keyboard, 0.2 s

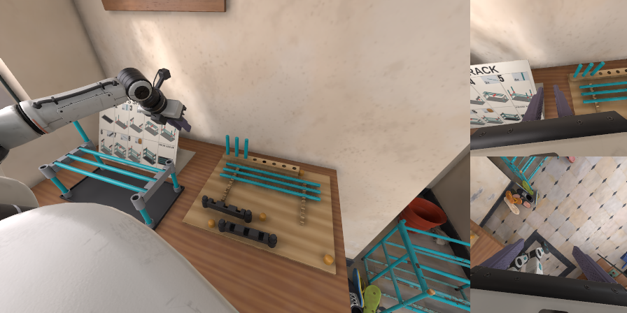R 470 307 -179, 0 100 0, 26 0 -97, 128. L -194 360 602, 19 80 57, 96 -2 -29, 27. Base. Head 40 40. Camera 573, 0 64 77, 100 0 0

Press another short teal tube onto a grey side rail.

L> d46 f8 w6 i1 e2
